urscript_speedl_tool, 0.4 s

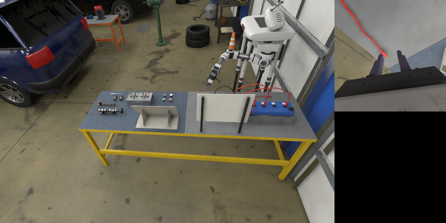R 322 1220 1584, -30 95 -3, -42 -16 -89, 38. Base. Camera 1356, -7 69 72, 100 10 0

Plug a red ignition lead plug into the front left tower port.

speedl(in_tool([-0.097, -0.068, 0.082, 0.08, -0.49, -0.47]), a=5)
rq_move(168)
set_base([0.000, 0.000, 0.000])
